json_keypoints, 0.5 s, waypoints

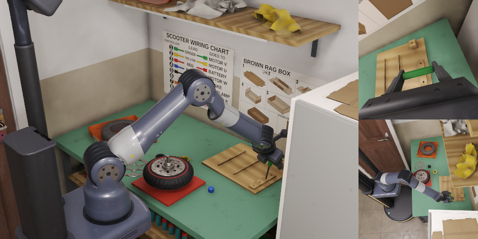R 701 -179 111, 59 18 -79, 4 -98 -20, 72. Base. Camera -595 -1011 1060, 62 64 -45, 72 -70 -1
{"arm": {"points": [630.9, -200.9, 205.2, 699.5, -134.0, 119.6, 703.2, -223.8, 101.5]}, "base": [0.0, 0.0, 0.000]}

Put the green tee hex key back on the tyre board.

{"arm": {"points": [630.2, -202.2, 209.2, 699.0, -140.4, 122.5, 702.2, -220.0, 106.5]}, "base": [0.2, -0.1, 0.000]}
